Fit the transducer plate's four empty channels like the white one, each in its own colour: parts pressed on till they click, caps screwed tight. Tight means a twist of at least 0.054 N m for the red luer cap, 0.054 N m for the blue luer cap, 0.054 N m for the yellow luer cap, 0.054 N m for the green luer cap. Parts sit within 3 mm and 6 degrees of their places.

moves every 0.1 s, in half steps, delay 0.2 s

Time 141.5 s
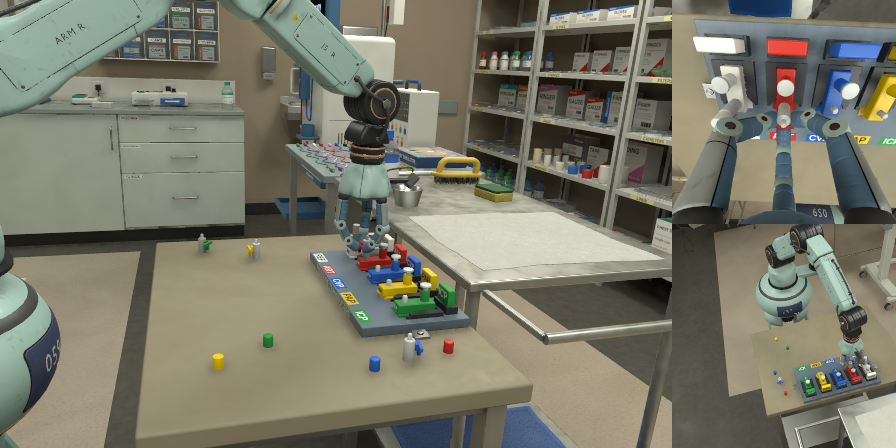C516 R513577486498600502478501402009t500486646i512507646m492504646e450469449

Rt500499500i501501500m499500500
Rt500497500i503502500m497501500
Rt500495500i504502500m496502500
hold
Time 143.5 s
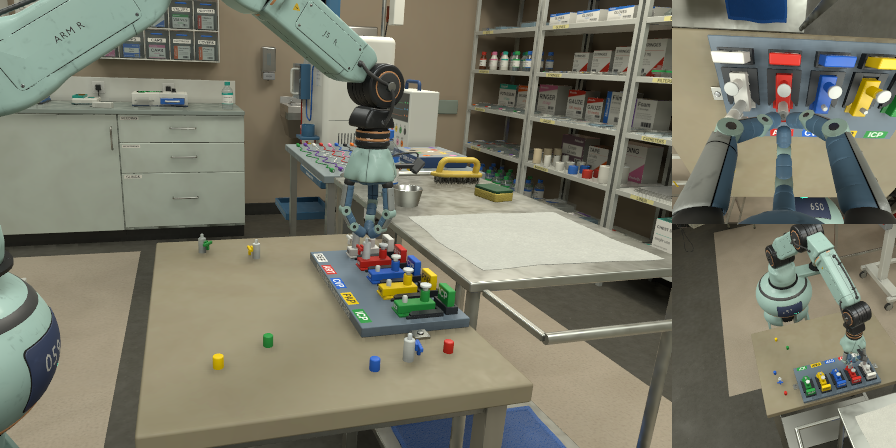C516 R516571487500600499478499402007t500487645i510506644m491505644e449469449

Rt500503501i497498501m503499501
Rt500504500i496498500m504498500
Rt500505500i495497500m505497500
Rt500502499i497498498m503498498
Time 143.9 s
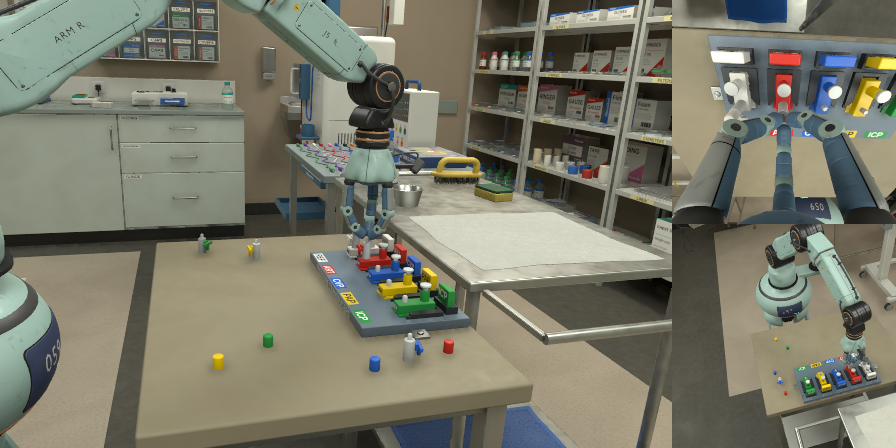C516 R516571487500600499478499402005t500490647i509505647m492505647e449469449

Rt500504498i494497497m506496497
R500506500t500505497i494496496m507496496
R500514500t500505498m506496497
R500518500i494497497
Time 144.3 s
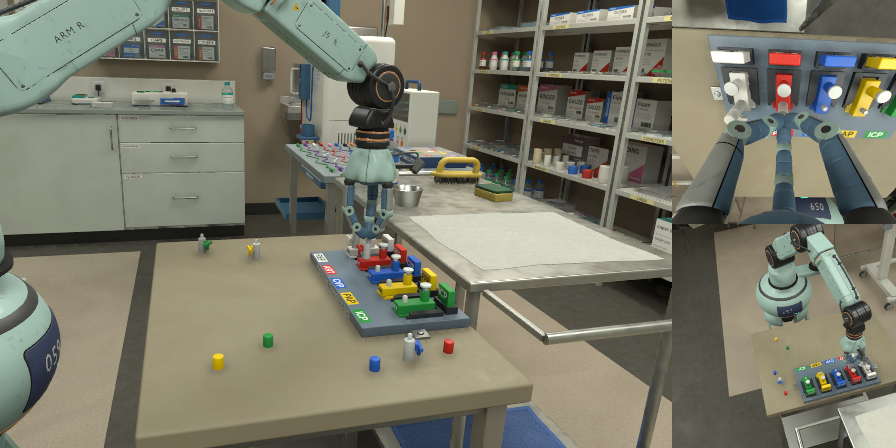C516 R516571487500600499478499402000t500492647i507504647m494504647e449469449

R500520500t500505498i493496496m507496496
R500526500t500505498i492496496
R500530500m507495496
hold
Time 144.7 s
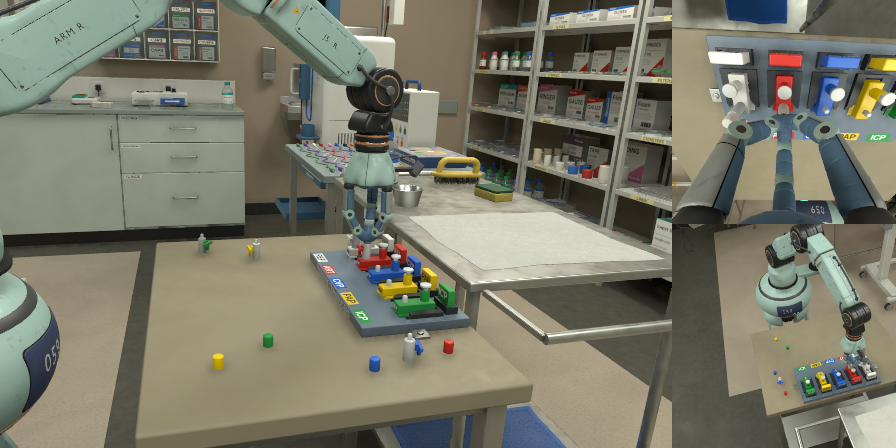C516 R516572487500600499478499402000t500494646i505503646m496503646e449469450

hold
R500506500
R502484496499496501500
R505460482499476501500t500499499i498498498m502498498
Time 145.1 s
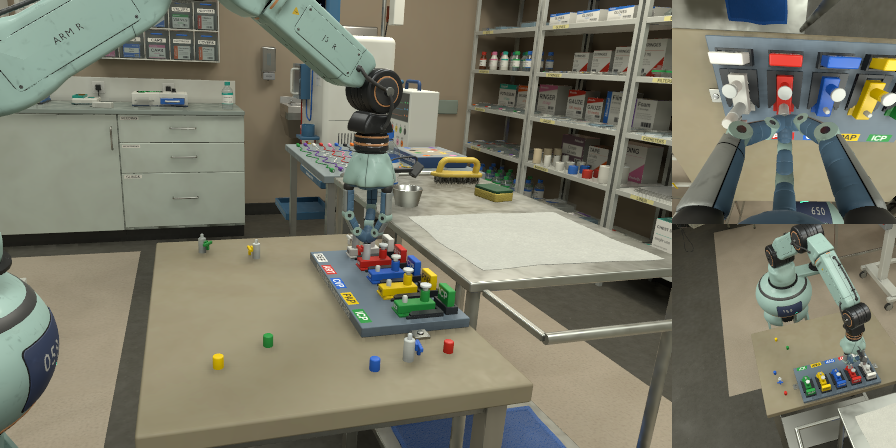C516 R516572487500600499478499402000t500495646i505504646m496504646e449470450

R507444461500454500500t500490500i508504499m492504499
R510460438501430501500t500485500i513508500m486508500
R514486421501412501500t500486500i513508500m487508500
R518498414500406500500i509505501
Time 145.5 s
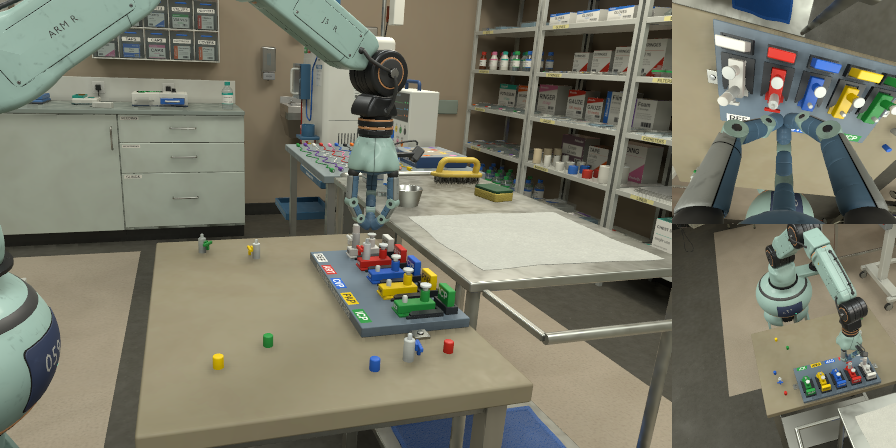C516 R517564481500600499502499400005t500488646i509505646m492505646e448466447

R518500414500406500500t500497500
R515500414500406500500
R515500414500404500500
R515500414499404501500
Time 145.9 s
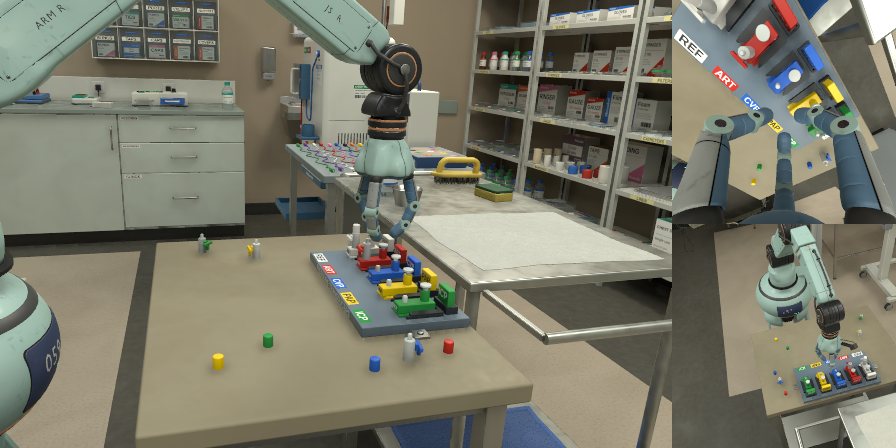C516 R520564463500600500566500425029t500477646i519511646m481511646e448461438

R517502413499404501500
R517500413500404500500
R517500416500404500500
R517500416499404499500
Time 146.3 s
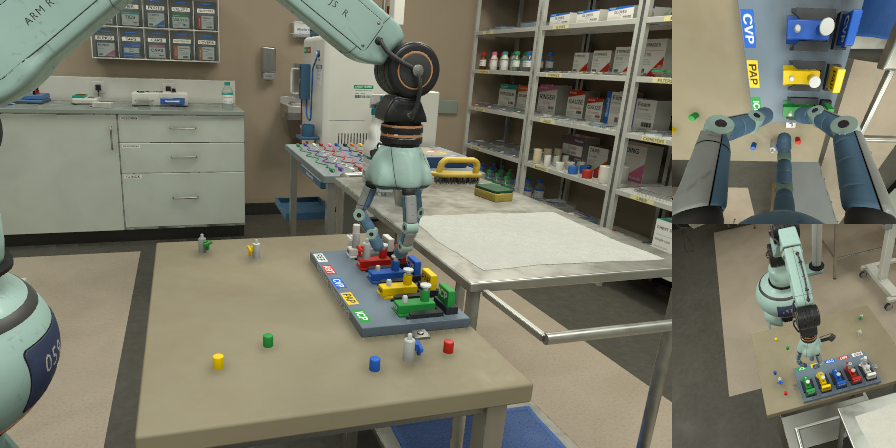C516 R524564444500600500599500486030t500477646i520511646m480512646e449460430

R517504416499404499500
R515514417499404499500
R515528423500406500500
R512546437500416500500
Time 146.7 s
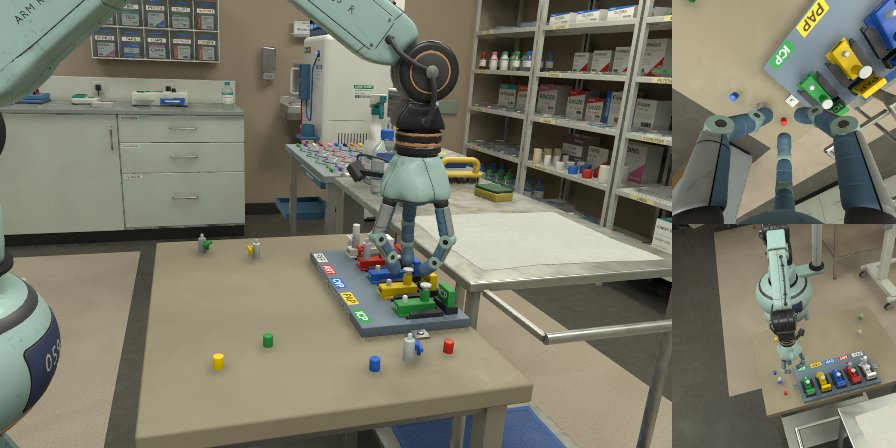C516 R527564426500600501584499554030t500477646i520511646m480512646e450460422

R508558454499432499500
R505554476499462499500
R502544493
R500524500
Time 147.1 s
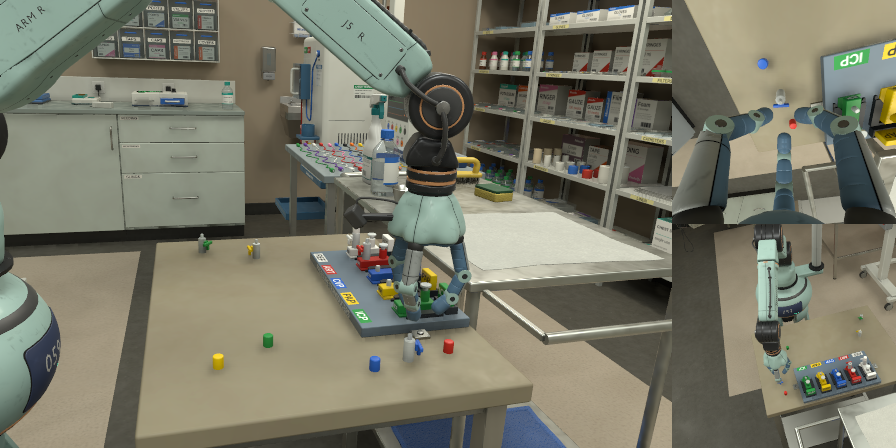C516 R529574413500600501543499590030t500477646i520511646m480512646e455465415

hold
hold
hold
hold
R500514500500498500500
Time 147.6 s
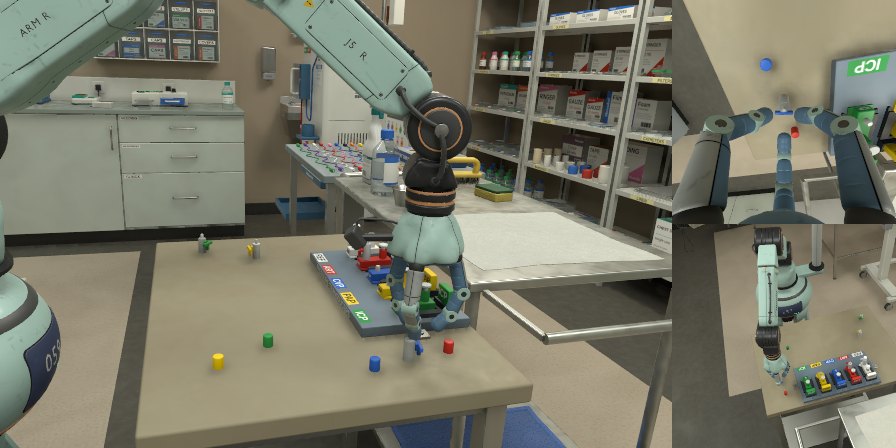C516 R529579413500600501541499591030t500477646i520511646m480512646e457468415

R500528500
R500532500
R500528500
R500520500
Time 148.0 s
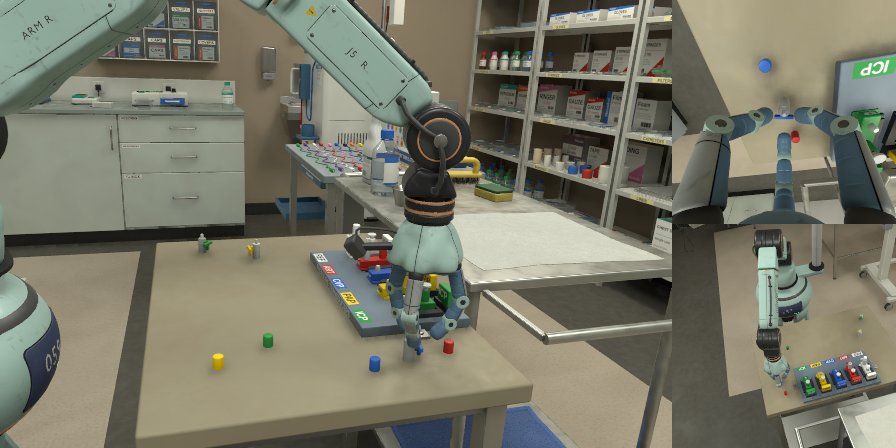C516 R529582413500600501540499592030t500477646i520511646m480512646e458469415

R500510500
hold
hold
Rt500504500i496498500m504497500
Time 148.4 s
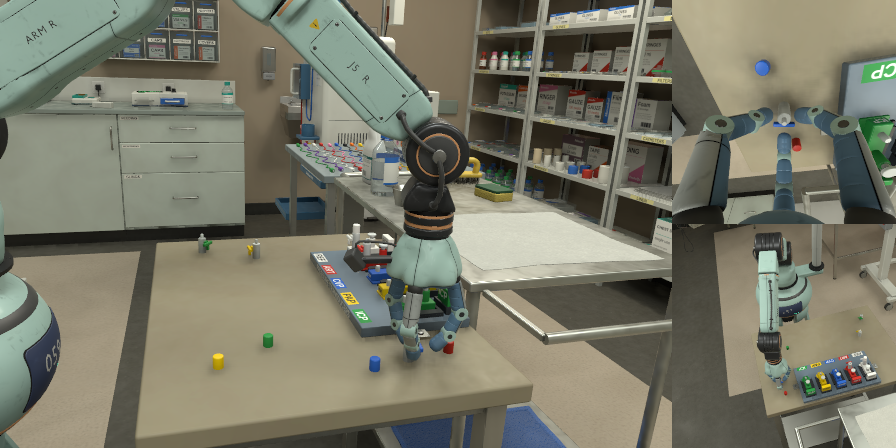C516 R530586413500600501540499592030t500477646i520511646m480512646e460471415

hold
Rt500504500i496498500
Rt500504500i496498500m504498500
Rt500504500i496498500m504498500
Rt500504500i496498500m504498500
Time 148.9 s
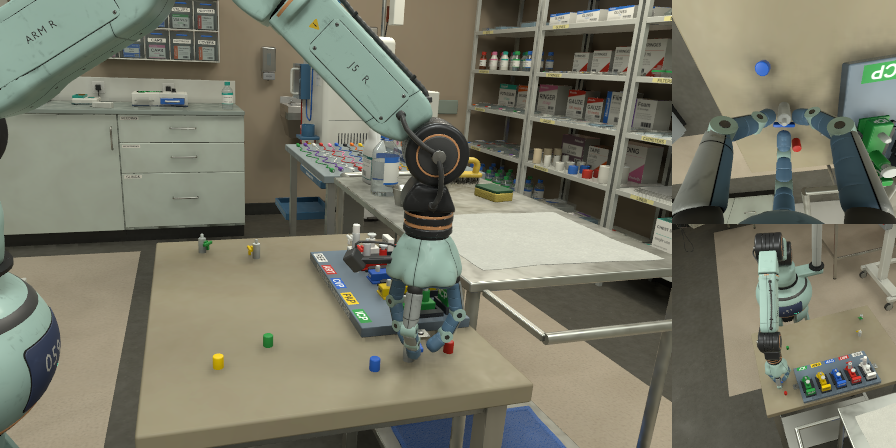C516 R529586413500600501540499592022t500481646i516509646m484509646e460471415

Rt500502500i498499500m504497500
Rt500499500i500499500m504497500
Rm504497500
Rm503499500
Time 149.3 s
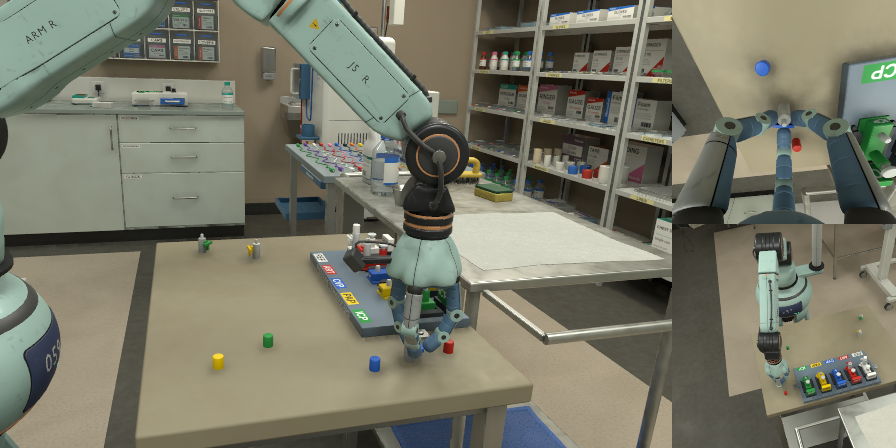C516 R529586413500600501540499592015t500484647i513509647m488507647e460471415

Rt500505498i494497497m504498497
Rt500509497i490495495m507496496
Rt500509496i489494494m507496495
Rt500509496i489493494m509495494
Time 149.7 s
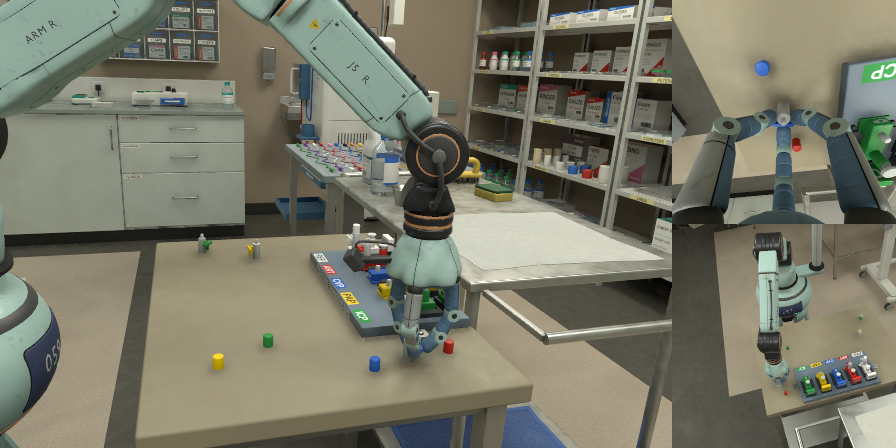C516 R529586413500600501540499592013t500483647i514508647m491505647e460471415

hold
Ri489493494m509494494
hold
R501498501t500509496m510494494
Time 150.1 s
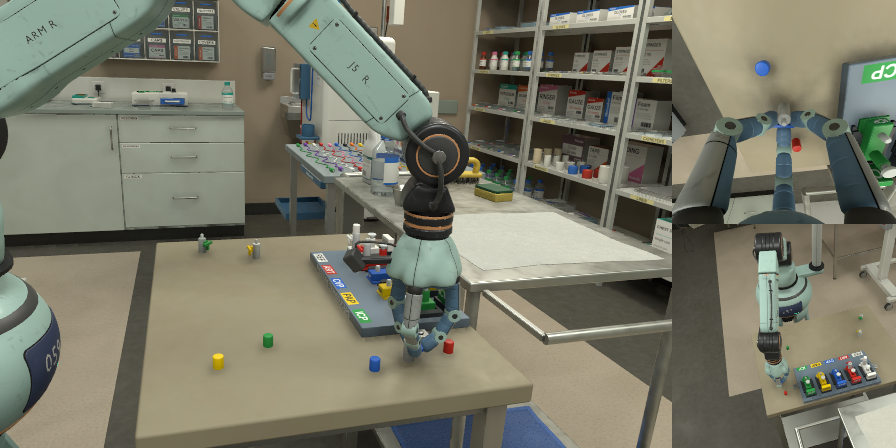C516 R529586413500600501540499592010t500485646i512507646m491505646e460471415

R500480503i488492494
R498462504500506500500i488492493
R495450515500532500500m511494494
R493450531500560500500t500510496
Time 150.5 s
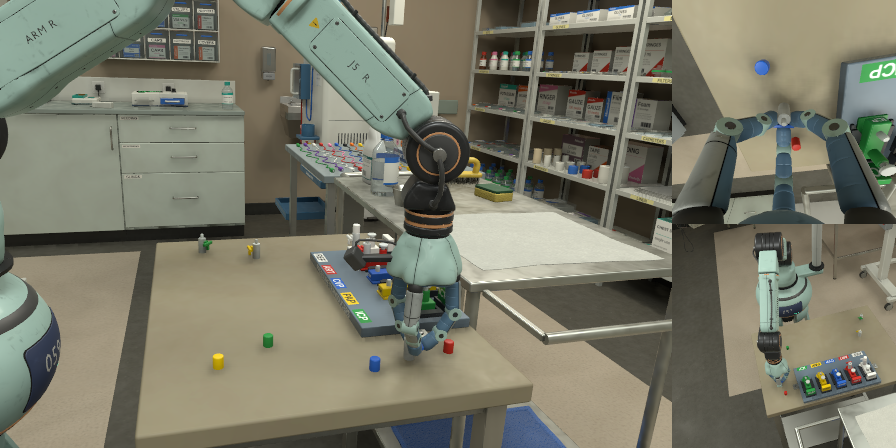C516 R530584413500600501540499592010t500485646i512507646m491505646e459471415

R492458544500578500500t500511495i487492492m512493493
R490470553500586503500i486491491m513493492
R488484558500588503500t500511494
R488492560500588500500
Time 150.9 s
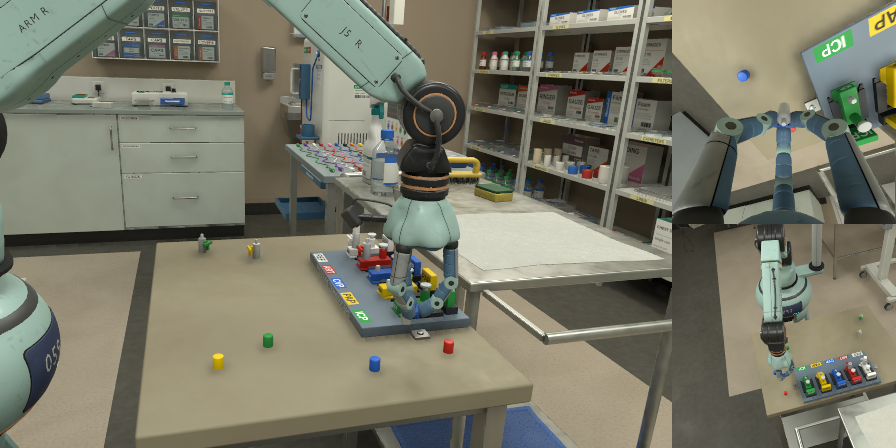C516 R528574419501600501572499570010t500486646i512507646m491505646e455465418

R487496565500590500500i487491492
R487498565500590500500
R487502562500592500500
R487502562501590499500
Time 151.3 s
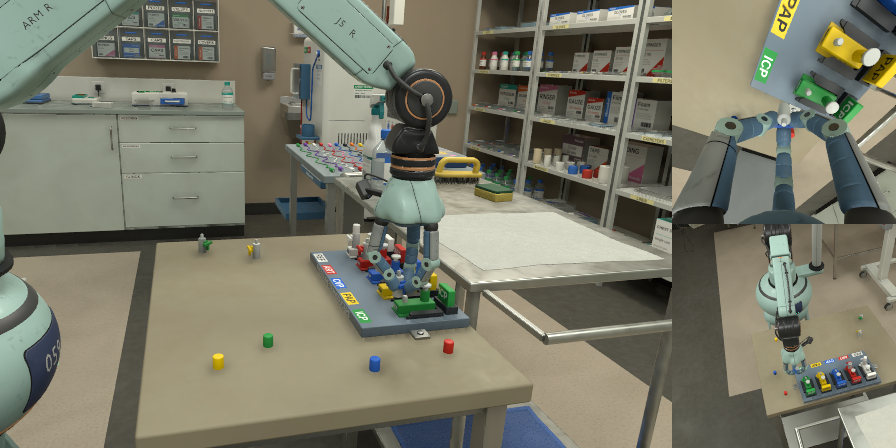C516 R526572432500600500599500512009t500486646i511507646m491505646e452463424

R487500562501588499500
R487500562501590501500
R487500565501592501500
R488500563500590500500
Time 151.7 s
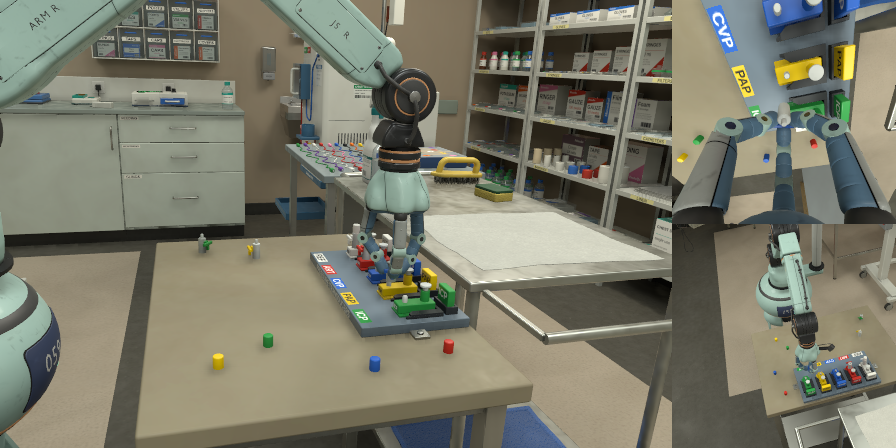C516 R523572446501600499585499447009t500486646i511507646m491505646e451463430

R487500562501588499500
R485500560501588499500
R488500558500582500500
R490502551500574500500
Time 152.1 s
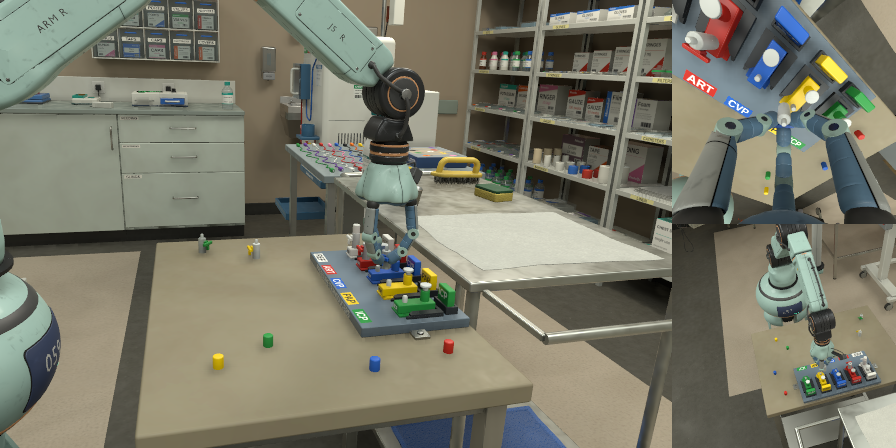C516 R520572460500600499534499406009t500486646i511507646m491505646e450464436

R493510534500550500500
R495516518500528500500
R498512507501512499500
R500504500
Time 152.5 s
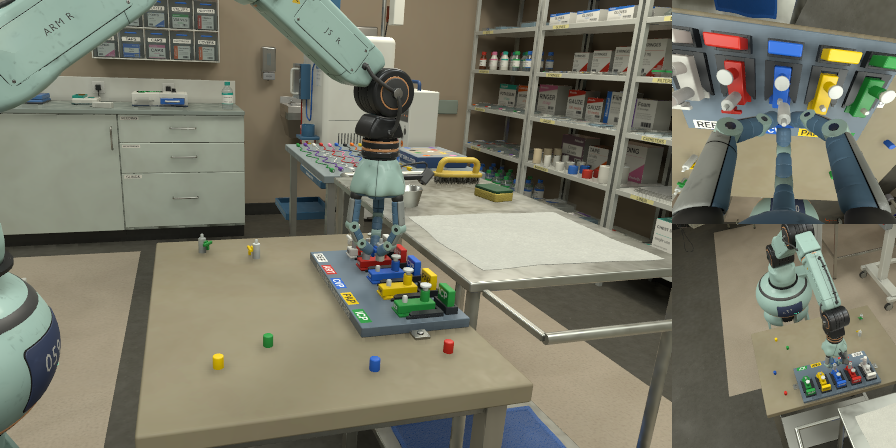C516 R518573470500600499482499402009t500486646i511507646m491505646e450465442

R501500499500500500500
hold
R500500500
hold
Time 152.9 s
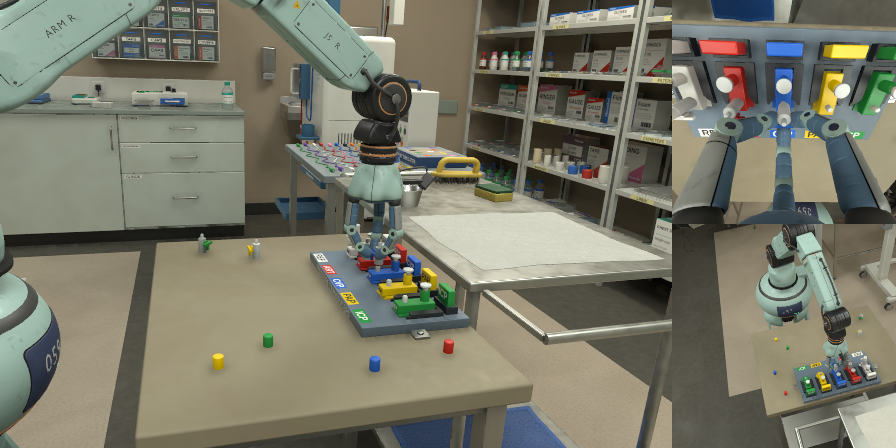C516 R518574471500600499477499403009t500486646i511507646m491505646e450466442

hold
hold
R497502500501498499500
R497504500503494497500
R497506500
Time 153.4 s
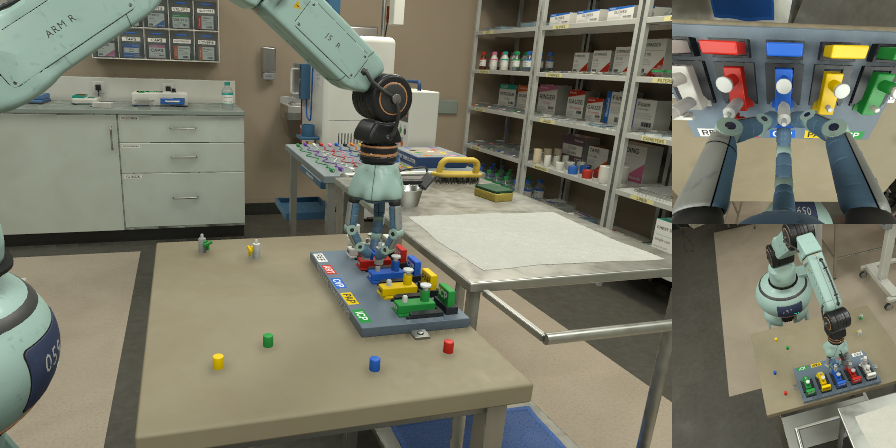C516 R518574471500600499477499403009t500486646i511507646m491505646e450466442

R497508500i487490492
R500508500
R500508500
hold
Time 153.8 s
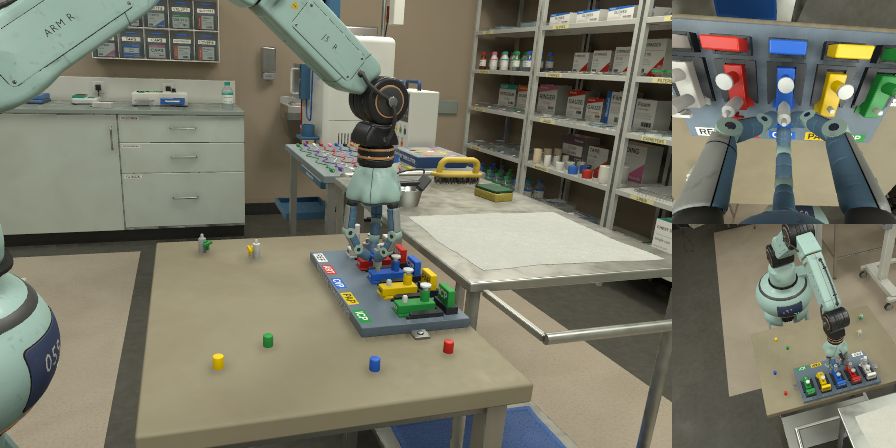C516 R517576471501600500480501402009t500486646i511507646m491505646e450465442

hold
hold
R500504500m512493493
R501508499t500508496i490492494m509494495
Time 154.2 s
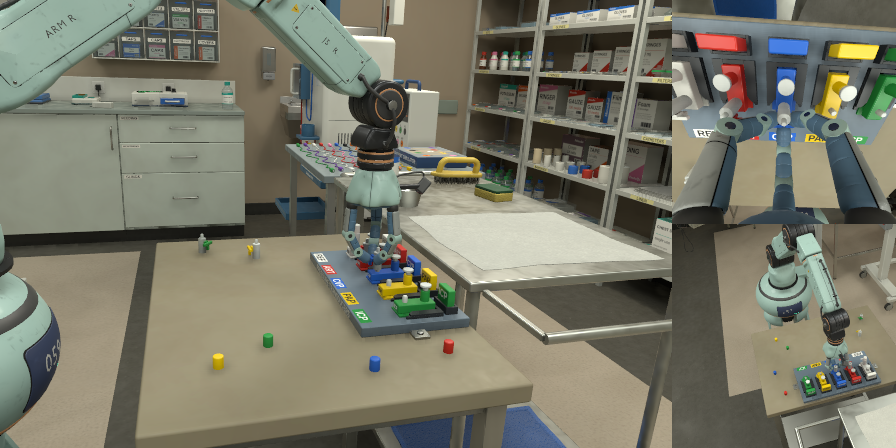C516 R517577471501600500480501402009t500486646i511507646m491505646e450466442

Rt500503499i497497499m503498499
R500502500t500499500i501501500m499501500
Rt500497500i503502500m498502500
Rt500495500i504502500m496503500
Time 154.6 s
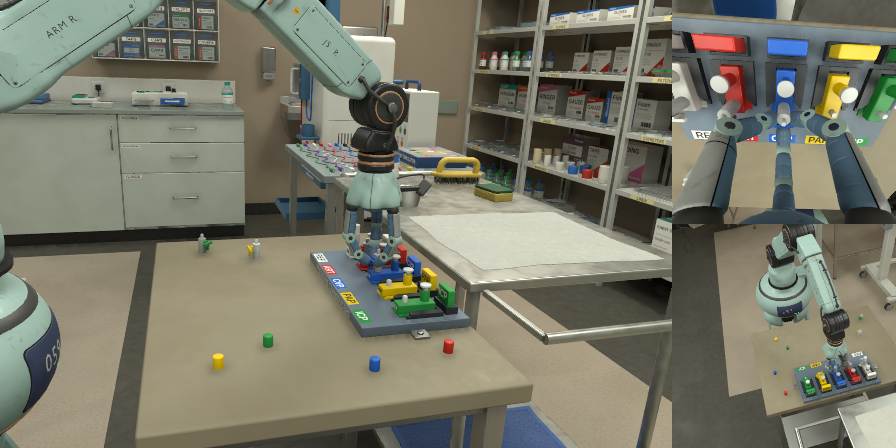C516 R517577471501600501480501402011t500485646i512507647m491505646e450466442

Rt500496500
Rt500498500m495503500
Ri502501500m496503500
R500498500m496502500
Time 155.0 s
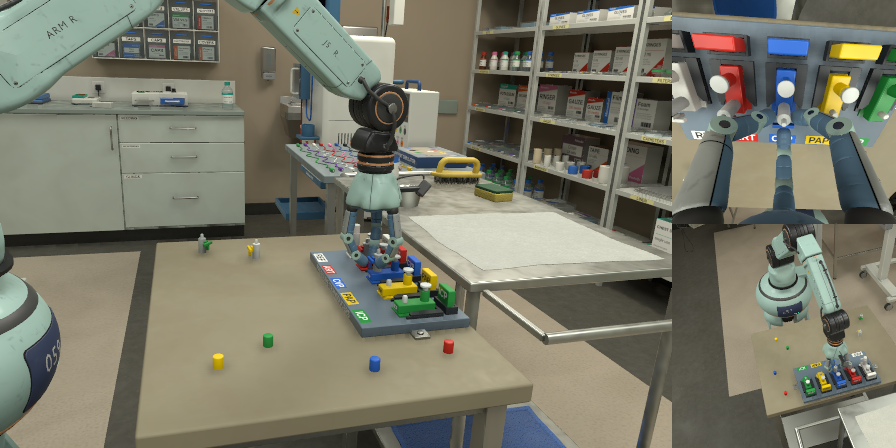C516 R517578471501600500480501402020t500480646i516509647m487507646e450466442

R501490501
R503480500i499499500m500500501
R510474502499500501500t500503499i495497498m505497498
R515472505497500503500t500504500i496497500m503498500
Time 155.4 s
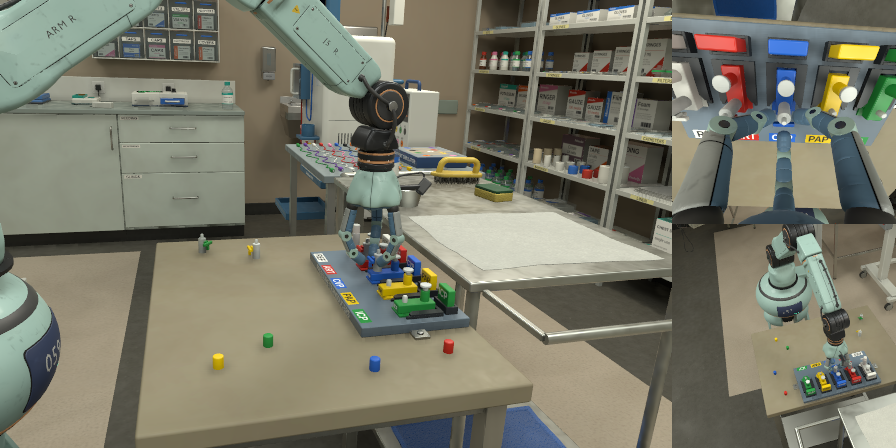C516 R517576471501600500480501402024t500480646i517510647m483510646e450466442

R513478505m503498500
R507486504499500501500t500503501
R501494501t500502499i496498498m503498498
Rt500499500i499500500m500501500
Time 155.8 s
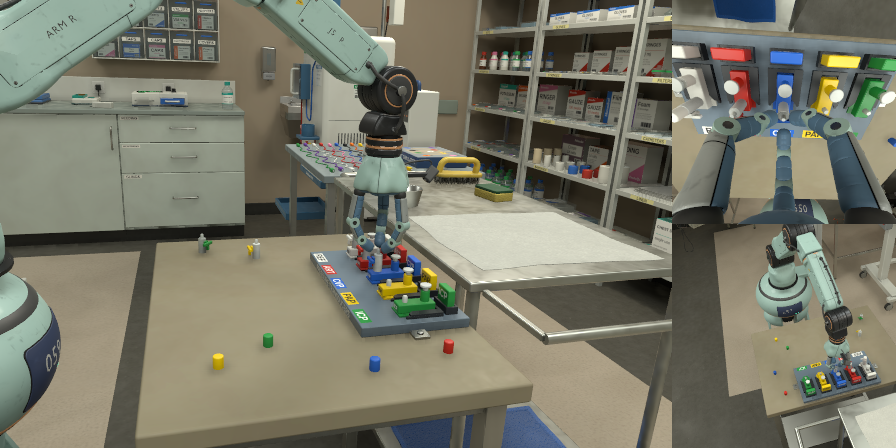C516 R520571472500600499480499402016t500484646i513507646m486508646e450466442

Rt500503499i495497498m505497498
Rt500503501i498499501m502499501
Ri497498501m502499501
Rt500503500i498499501m502499501
Rt500505500i496498500m503498501
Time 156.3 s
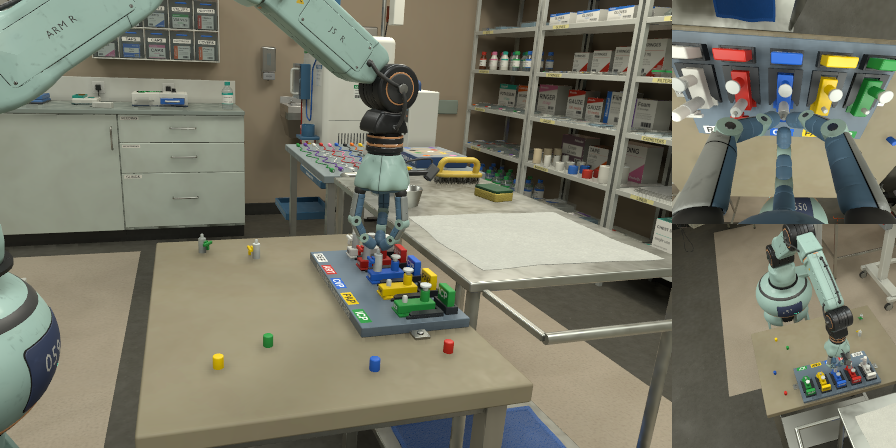C516 R520571472500600499480499402008t500487646i510505645m490506645e450466442

Ri496497500m504498500
Rt500504500i496498500m504498500
Rt500505500m505497500
Rt500505498i494497497m506497497
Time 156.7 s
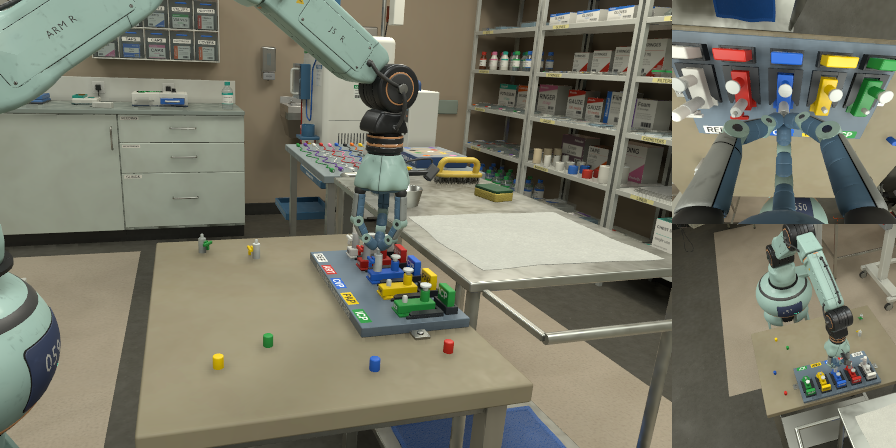C516 R520571472500600499480499402002t500491647i507504647m492505647e450466442

R500504500i493496496m506496496
R500510500t500505497m507496496
R500516500t500505498m506496497
R500520500
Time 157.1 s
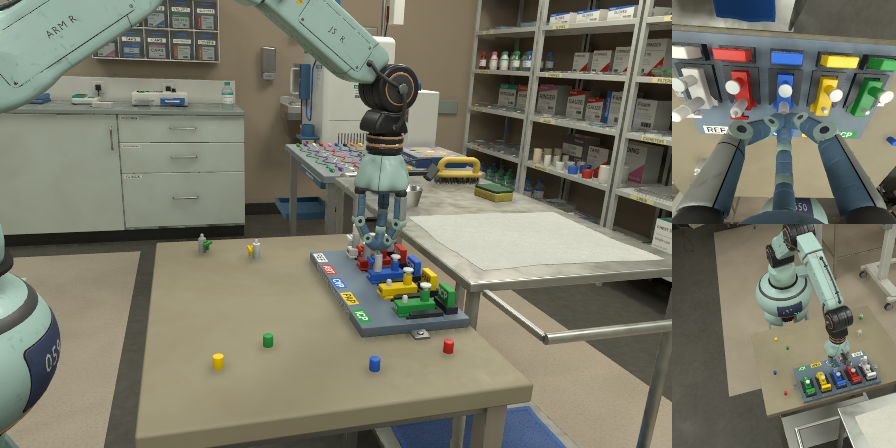C516 R520571472500600499480499402000t500493647i506504647m493504647e450466442

R499524499t500506497i492495495m507496496
R499528499i492494496
R500530500i492495496
Rt500505498
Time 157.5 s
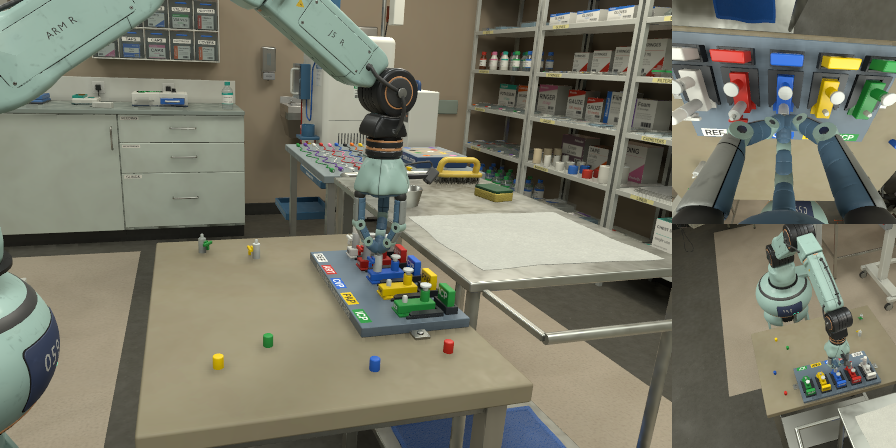C516 R520572472501600499480499402000t500494646i504503646m495503646e451467442

hold
hold
R499508499
R496488501i493494496
R474472513t500500499i498497498m503499498
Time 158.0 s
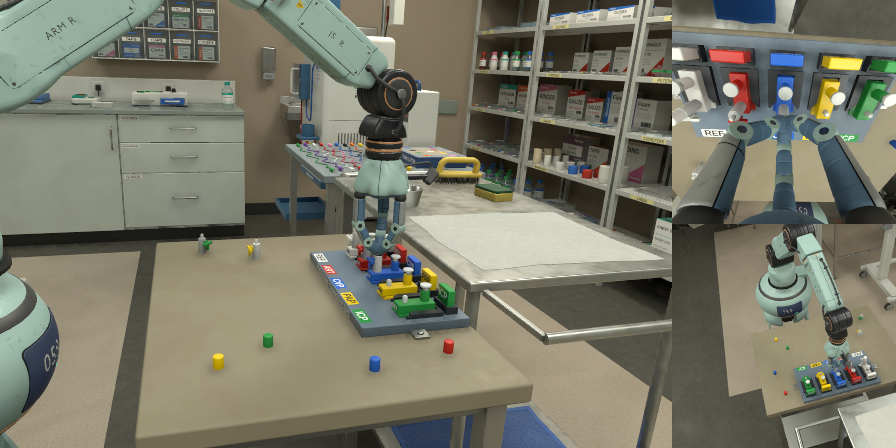C516 R520572472501600499480499402000t500495646i504504646m495503646e451467443

R447460528t500490500i508503499m493504499
R419470543t500484500i514507500m487508500
R402488554500498500500t500486500i514507500m488508500
R395500558
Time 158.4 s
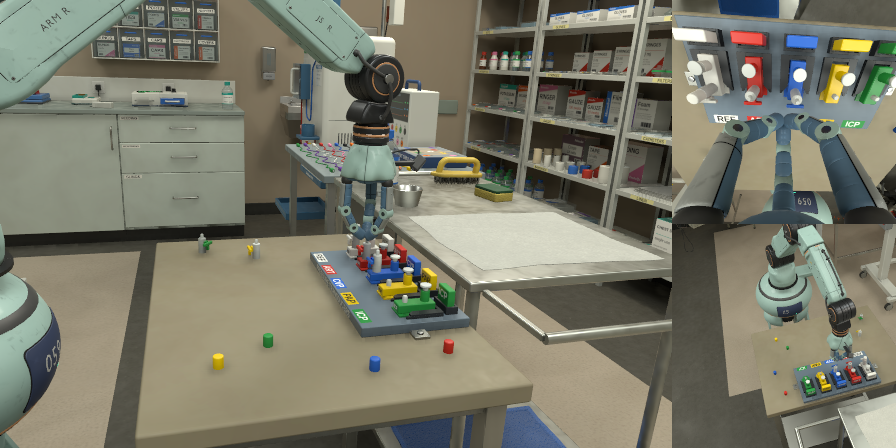C516 R512566476500600499480499402005t500489646i508505646m491504646e446462443

R392500558t500497500
R394500556
R394500556
R395506558501498501500
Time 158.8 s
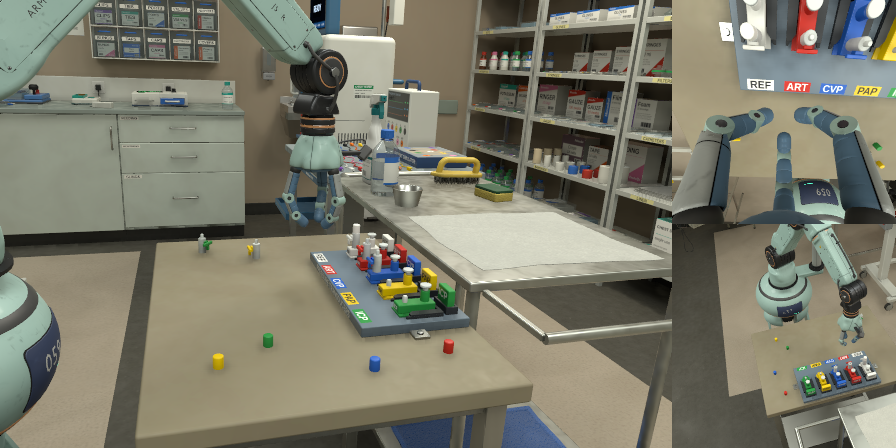C516 R490566488501600499481499402029t500477646i520511647m481511646e435453446

R399514556
R414536545
R434554535
R461554520
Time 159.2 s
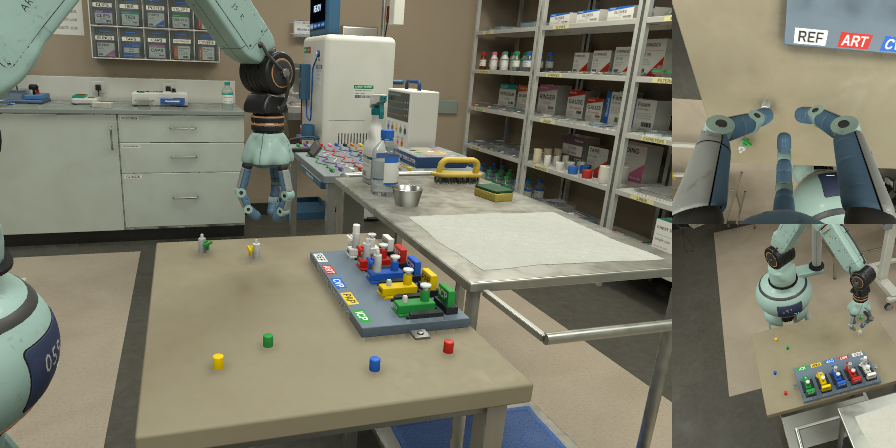C516 R468568501501600499482499402030t500477646i520511647m481511646e425449451

R484542509
R496524501
hold
hold
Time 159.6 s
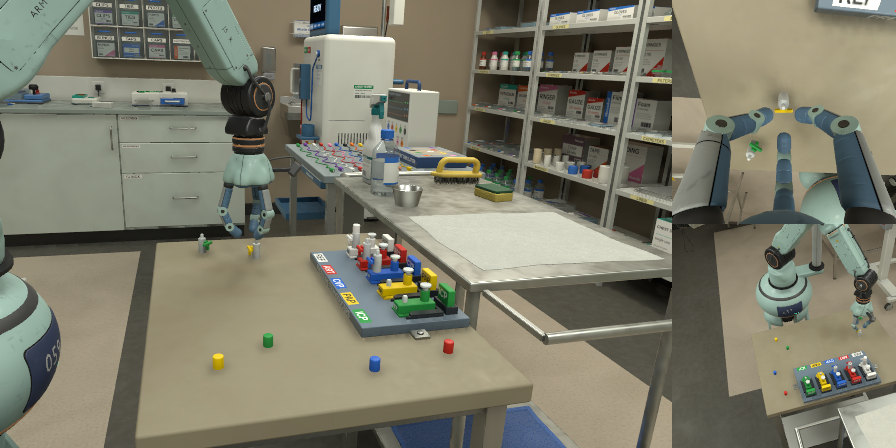C516 R461579505500600499482499402030t500477646i520511647m480511646e425452457

hold
hold
R501516501500498500500
R501528501
R501532501
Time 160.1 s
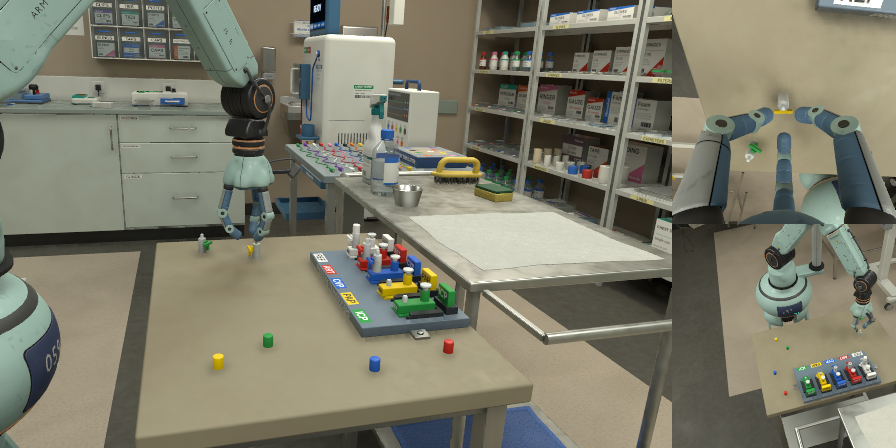C516 R461579504500600499482499402030t500477646i520511647m481511646e425453457

R500528500
R499518499
R500510497
R500504500
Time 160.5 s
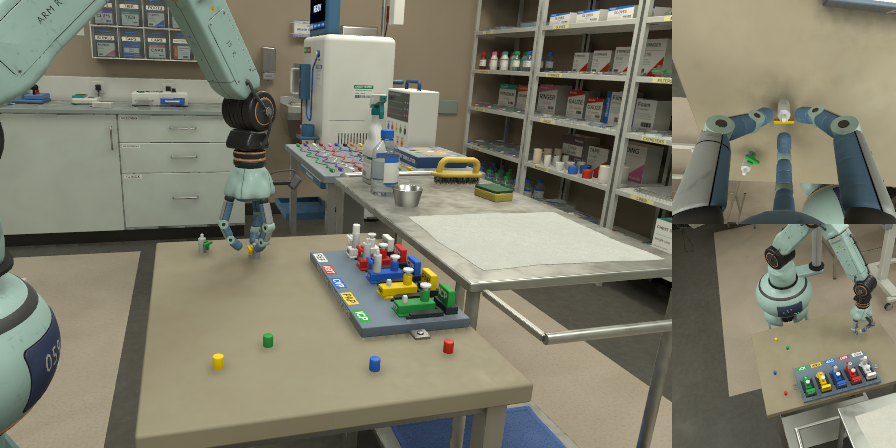C516 R461585505500600499482499402030t500477646i520511647m481511646e427456460

hold
Rt500505500i495498500m504498500
hold
Rt500505500i495497500m504497500
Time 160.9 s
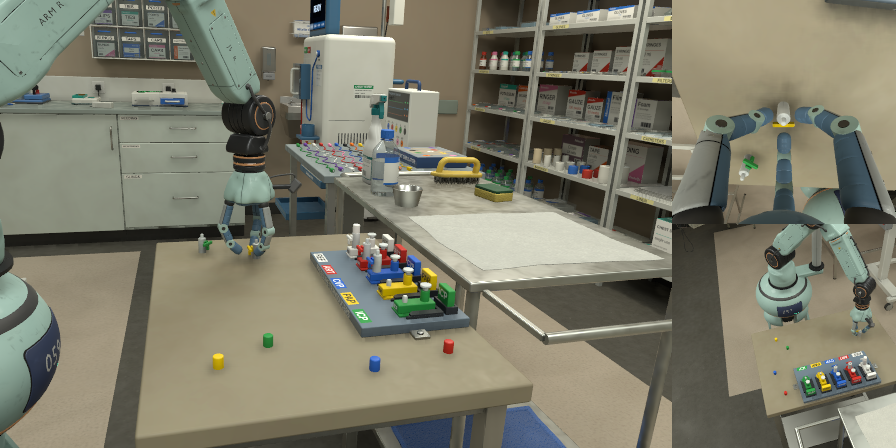C516 R461586505500600499482499402030t500477646i520511647m481511646e428457461

Rt500505500i495497500m504497500
Rt500505500i495497500m504497500
Rt500505500i495497500m504498500
Rt500499500i500499499m505498500
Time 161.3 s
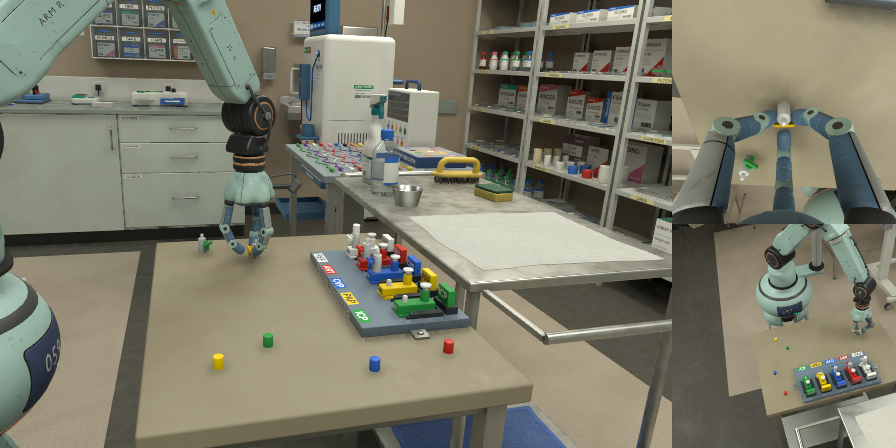C516 R461586505500600499482499402019t500483647i515509647m485509647e428457461

Rm505498500
Rm505497500
Rm505497500
Rt500506498i493497497m504497497
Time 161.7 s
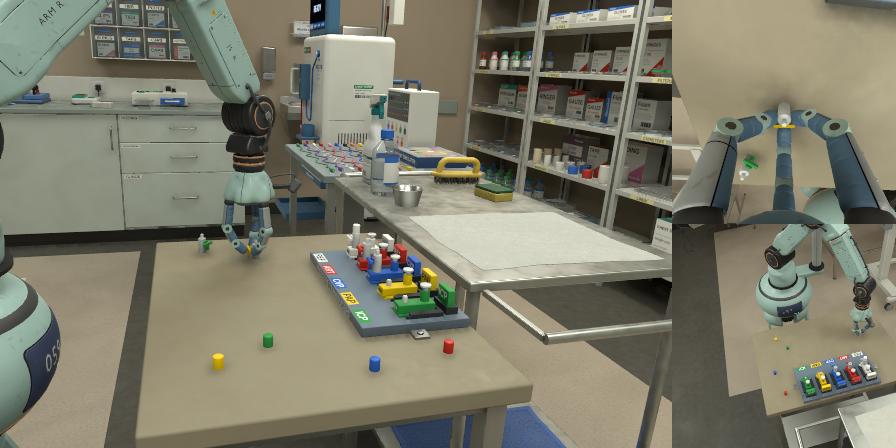C516 R461586505500600499482499402014t500484647i514508647m490506647e428457461

Rt500511495i487494494m509495493
Rt500514494i483491491m514492490
Rt500512494
Ri486491492m514492491
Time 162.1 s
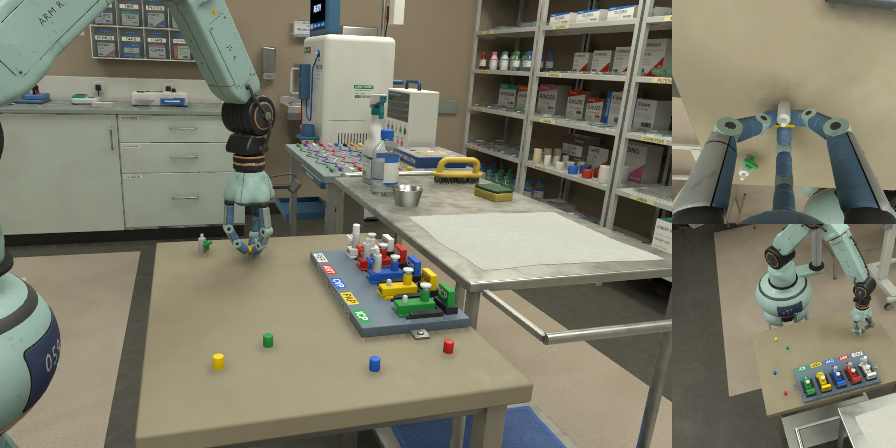C516 R461586505500600499482499402011t500485646i513507646m492505647e428457461

hold
hold
R501480499
R506456495
R529438475
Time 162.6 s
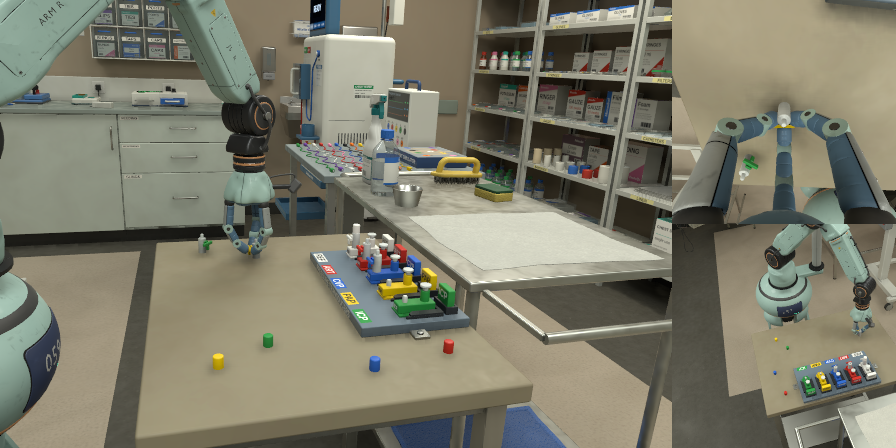C516 R461586505500600499482499402009t500486646i512507646m492505646e428457461

R555434456500502500500
R580454439500504500500
R594480428
R601496424499504501500
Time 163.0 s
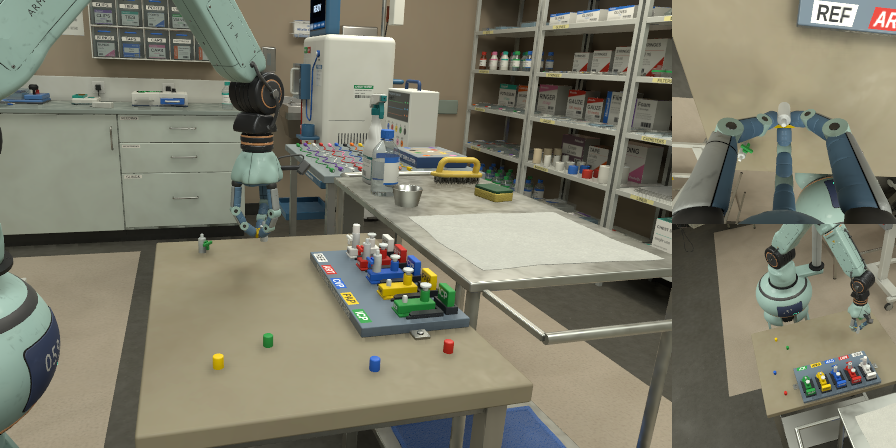C516 R467574500500600500482500402009t500486646i512507646m492505646e426451453

R601500421497504500500
R601500421499504499500
R600500422499504499500
R600502422499504499500
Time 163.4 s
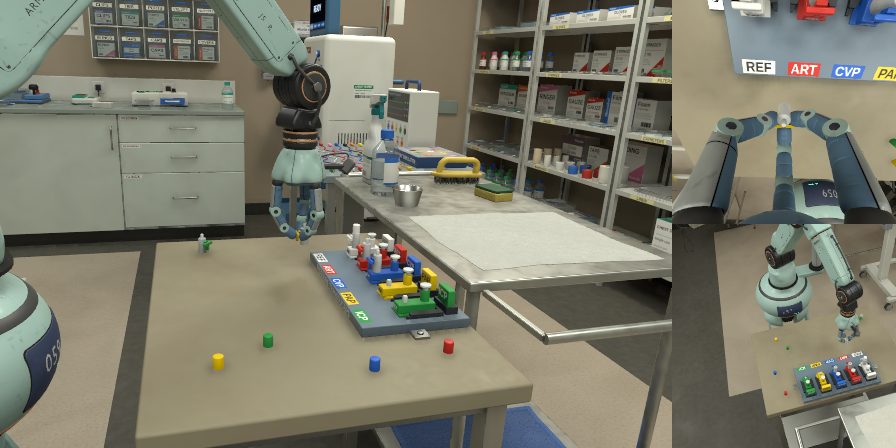C516 R488572483499600499479499402009t500486646i512507646m492505646e434453446

R600502422499504499500
R593500426499504499500
R580502436
R555510456500502497500
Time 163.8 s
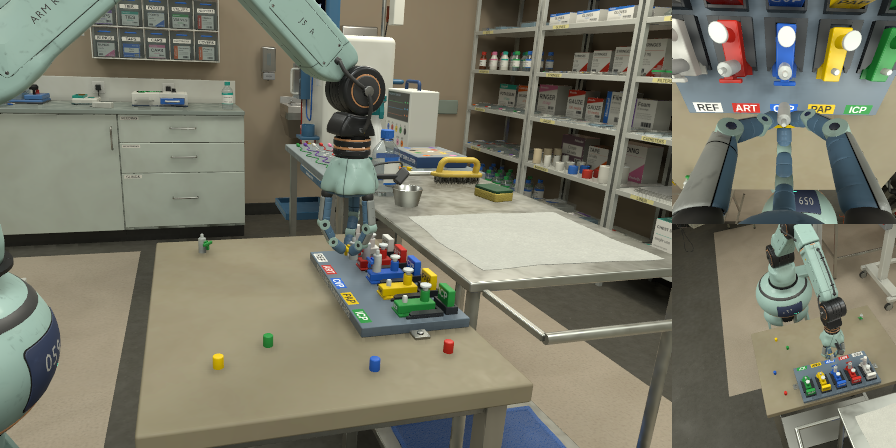C516 R509572466499600499476499403009t500486646i512507646m492505646e445459439

R529518478
R512512492
hold
hold
